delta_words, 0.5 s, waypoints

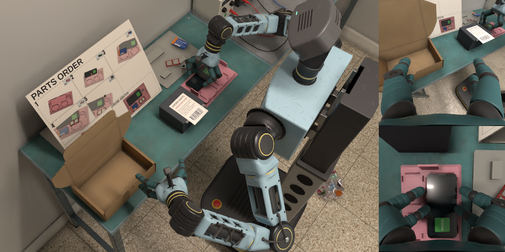R 115 1221 935, -26 91 -32, -78 -1 62, 58, tips 19 -37 120, 19 37 120, -19 30 116, -19 -30 116. L -11 1095 484, -30 56 77, 93 -2 38, 112, tips 19 66 131, 19 -66 131, -19 -66 131, -19 66 131. Base. Camera 1247, 5 86 51, 100 -6 0

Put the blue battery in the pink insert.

R up 6 open 3t500498502i500501501m500508506r500492506 L right 0 B500500500
